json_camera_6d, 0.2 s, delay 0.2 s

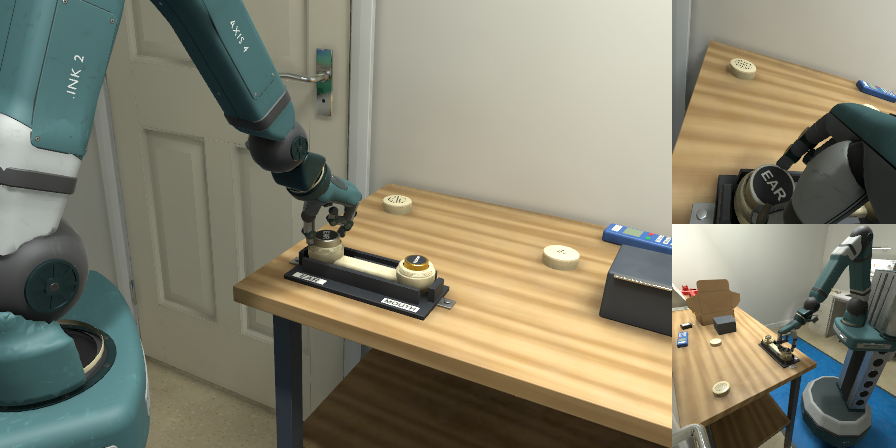R -13 16 999, -15 74 65, 87 -22 44, 24, tips 15 19 124, 16 72 125, 6 44 63. Base. Camera 480, 1 -92 -40
{"arm": {"position": [-0.013, 0.016, 0.999], "rotation": [-0.473, -0.631, 0.614, 0.869, -0.219, 0.444], "gripper": 0.024, "thumb": [0.015, 0.019, 0.124], "index": [0.016, 0.072, 0.125], "middle": [0.006, 0.044, 0.063]}, "base": [0.000, 0.000, 0.000]}

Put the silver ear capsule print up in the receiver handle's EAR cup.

{"arm": {"position": [-0.013, 0.011, 0.997], "rotation": [-0.474, -0.632, 0.613, 0.868, -0.219, 0.445], "gripper": 0.040, "thumb": [0.015, 0.007, 0.125], "index": [0.015, 0.086, 0.126], "middle": [0.006, 0.043, 0.067]}, "base": [0.000, 0.000, 0.000]}
